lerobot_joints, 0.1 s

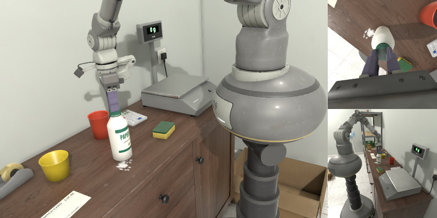R joints -19 56 -43 107 57 42 110, 490 -112 203, 1 0 -100, 20 -98 0, 22. Torso joints 292. Camera 431 719 525, -12 -91 -39, -98 17 -9
{"j1.pos": -18.5, "j2.pos": 55.7, "j3.pos": -43.2, "j4.pos": 106.9, "j5.pos": 57.4, "j6.pos": 42.1, "j7.pos": 110.0, "grip.pos": 24, "t1.pos": 291.7}

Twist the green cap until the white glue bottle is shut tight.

{"j1.pos": -19.3, "j2.pos": 59.1, "j3.pos": -44.2, "j4.pos": 106.3, "j5.pos": 62.1, "j6.pos": 43.0, "j7.pos": 125.1, "grip.pos": 24, "t1.pos": 290.5}
